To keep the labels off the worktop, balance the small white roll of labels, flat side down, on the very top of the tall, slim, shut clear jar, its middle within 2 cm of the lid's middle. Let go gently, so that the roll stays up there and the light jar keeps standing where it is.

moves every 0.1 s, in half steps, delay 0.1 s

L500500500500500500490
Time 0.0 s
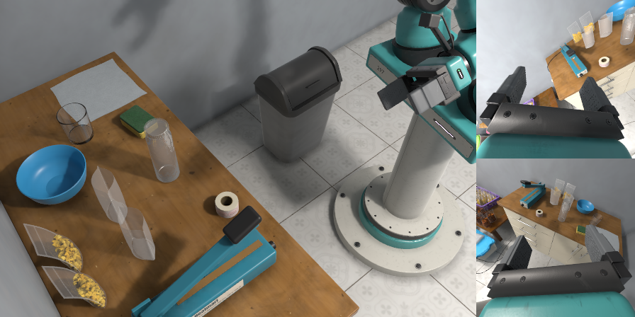C551 R523641514450530418415466540094 L564641395415526454479564574094

L492506502502500498500
L480516506504500496500
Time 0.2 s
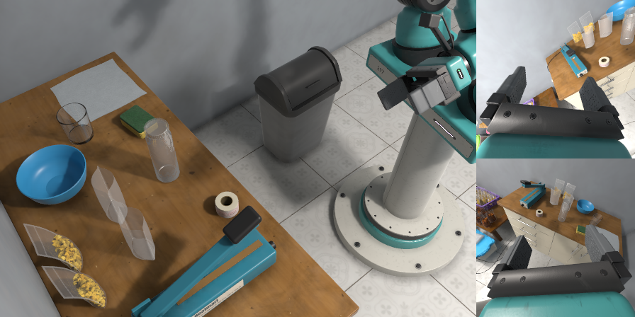C551 R523641514450530418415466540094 L564641395415526454479564574094

L460534512508500494500
L442550518514500492500
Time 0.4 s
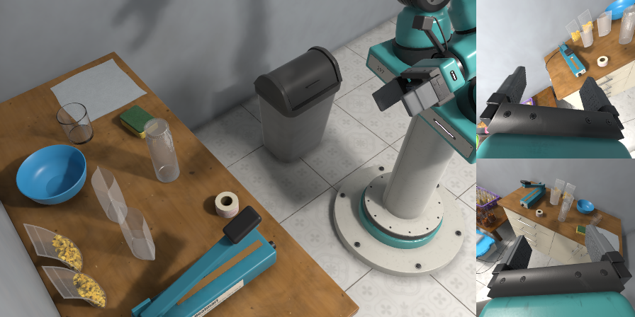C551 R523641514450530418415466540094 L561643396416528455480563575094

L428562520518498490500
L422570522522496490500
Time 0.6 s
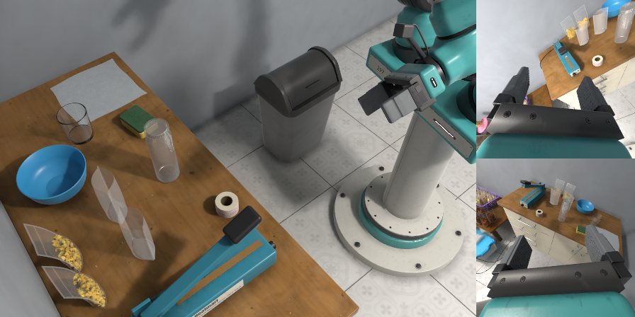C551 R523641514450530418415466540094 L554649398417534456482558579084

L422570522524494490500
L420572522526490492500
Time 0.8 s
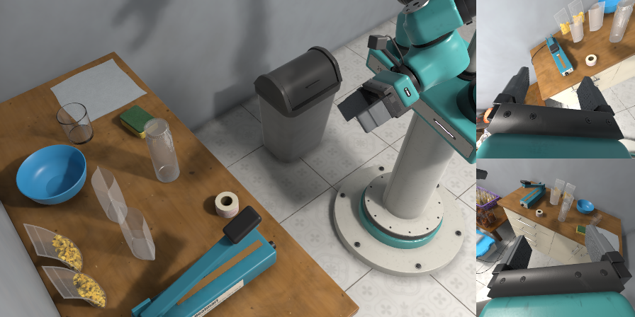C551 R523641514450530418415466540094 L545657400419541458483552584084

L422572520528488494500
L422574518530486494500
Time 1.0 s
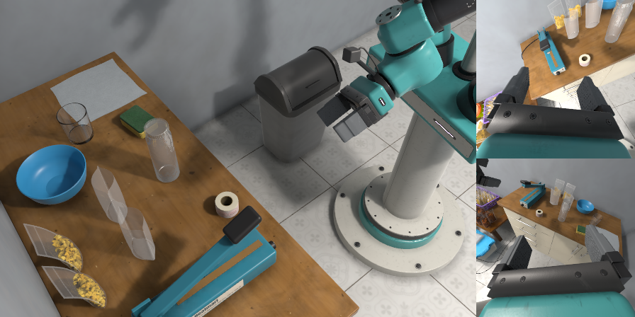C551 R523641514450530418415466540094 L536665403422547459480544588084

L424574516530486494500
L422576516530486496500
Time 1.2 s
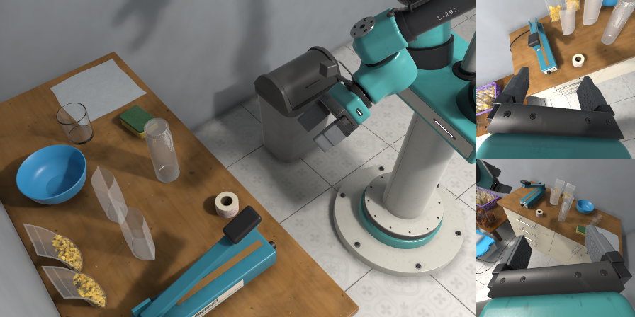C551 R523641514450530418415466540094 L528673405425554460476534591084

L426574514528484498500
L426576512526484498500
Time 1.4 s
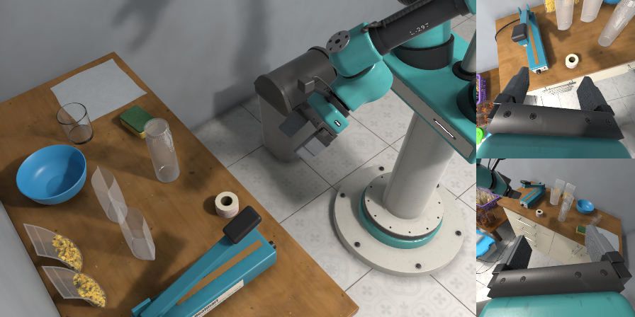C551 R523641514450530418415466540094 L519681406428559462471524593084

L426578508526484498500
L428580506524484500500
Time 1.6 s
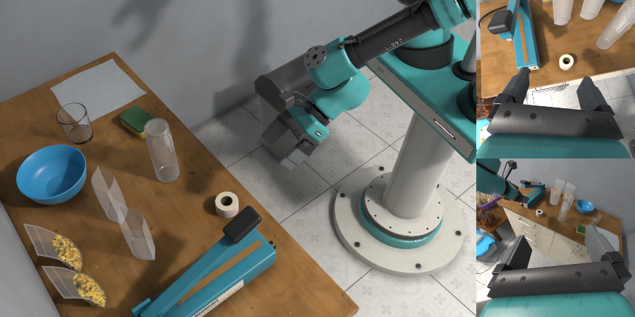C551 R523641514450530418415466540094 L511690407431563464465515593084

L430582502522484500500
L436578500518486500500
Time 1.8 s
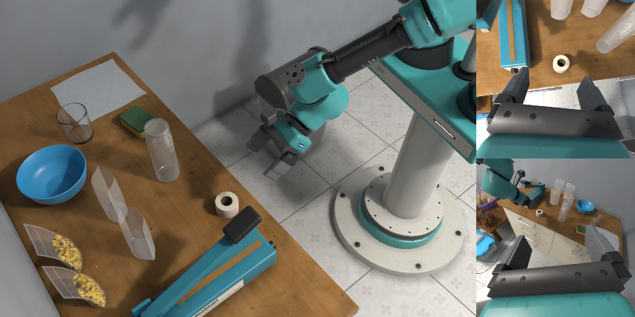C551 R522641514450530418415466540094 L503699408434566465459507591084

L444572494512490500500
L456562492506494500500
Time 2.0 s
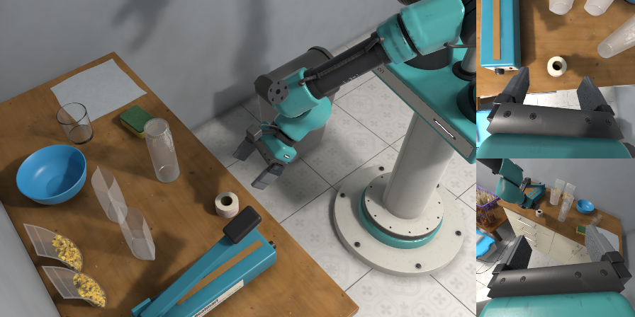C551 R523641514450530418415466540094 L496708408436569466455501589084

L470544490
L482530494
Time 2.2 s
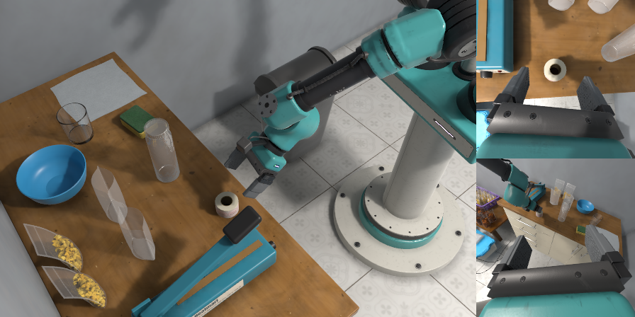C551 R523641514450530418415466540094 L492714407436569466453500588084

L492516496500500500500
hold
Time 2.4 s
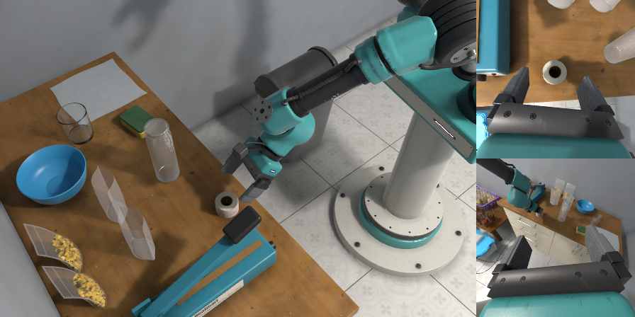C551 R522641514450530418415466540094 L490717406436569466453500588084

L500500498
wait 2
L496506498
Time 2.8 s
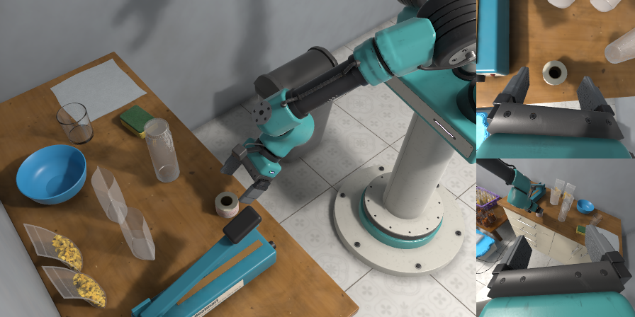C551 R523641514450530418415466540094 L490717406436569466453500588084

L488518496
L478534492
